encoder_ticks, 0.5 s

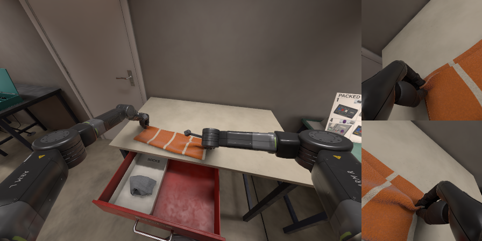R joints 82 34 -100 101 -141 80 -81, 529 -150 169, 3 -1 -100, 93 -36 3, 0, tips 15 45 124, 23 55 127, 6 45 123, -13 47 121, -28 49 109. L joints 80 24 -91 40 91 -41 -6, 704 223 168, 0 0 -100, -93 36 0, 0, tips 15 -43 122, 22 -51 126, 5 -41 122, -13 -47 122, -28 -49 109. Torso joints 306. Base. Camera 96 -1 713, 78 -1 -63, -2 -100 0
2978,2437,907,3200,440,2954,1129,0,15,45,124,23,55,127,6,45,123,-13,47,121,-28,49,109,2958,2324,1015,2508,3086,1581,1975,0,15,-43,122,22,-51,126,5,-41,122,-13,-47,122,-28,-49,109,306,0,0,2048

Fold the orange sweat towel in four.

2983,2437,910,3182,448,2942,1113,39,16,16,125,22,78,126,4,75,126,-14,79,123,-28,79,109,2957,2307,1026,2476,3098,1573,1945,39,15,-16,124,21,-76,125,4,-77,125,-13,-74,122,-28,-78,109,306,0,0,2048
